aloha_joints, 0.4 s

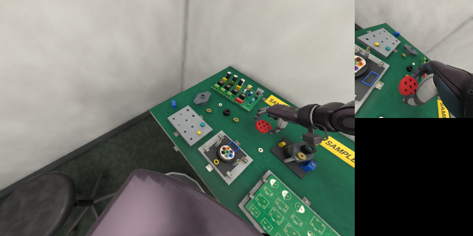R joints 102 61 -105 118 93 -46 -1, 455 -131 881, 0 0 -100, 54 84 0, 44, tips 12 10 105, 20 67 105, 5 67 105, -8 36 47, -18 35 43. Torso joints 551. Base. Camera 111 33 1258, 47 28 -84, 51 -86 0
[1.773, 1.056, -1.832, 2.052, 1.631, -0.805, -0.025, 0.54, 0.012, 0.010, 0.105, 0.020, 0.067, 0.105, 0.005, 0.067, 0.105, -0.008, 0.036, 0.047, -0.018, 0.035, 0.043, 0.551, 0.000, 0.000, 0.000]

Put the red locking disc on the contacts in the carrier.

[1.722, 1.042, -1.769, 2.041, 1.854, -0.869, -0.419, 0.36, 0.013, 0.022, 0.103, 0.019, 0.061, 0.105, 0.005, 0.062, 0.104, -0.008, 0.035, 0.048, -0.018, 0.035, 0.043, 0.551, 0.000, 0.000, 0.000]
